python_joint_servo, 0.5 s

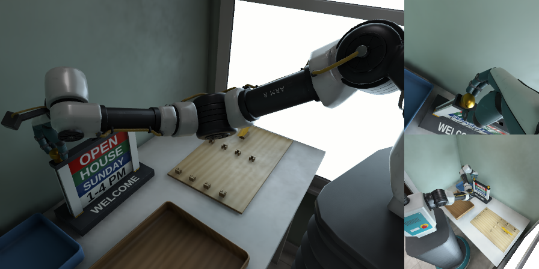R joints 23 48 81 12 -89 60, 446 -634 254, -1 -1 -100, 32 -95 1, 33, tips 13 22 125, 24 69 125, 6 70 125, -10 42 57, -22 41 51. Torso joints 456. Base. Camera 478 -2 698, -49 -65 -58, -81 58 3
arm.servo_j([0.395, 0.831, 1.411, 0.204, -1.548, 1.044])
arm.gripper.move(0.033)
arm.move_thumb(0.013, 0.022, 0.125)
arm.move_index(0.024, 0.069, 0.125)
arm.move_middle(0.006, 0.070, 0.125)
arm.move_ring(-0.010, 0.042, 0.057)
arm.move_little(-0.022, 0.041, 0.051)
torso.move(0.456)
base.move(0.000, 0.000, 0.000)

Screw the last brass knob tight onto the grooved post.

arm.servo_j([0.096, 1.214, 1.473, 1.046, -1.007, 0.258])
arm.gripper.move(0.034)
arm.move_thumb(0.015, 0.022, 0.125)
arm.move_index(0.024, 0.070, 0.125)
arm.move_middle(0.007, 0.071, 0.125)
arm.move_ring(-0.010, 0.041, 0.064)
arm.move_little(-0.022, 0.040, 0.057)
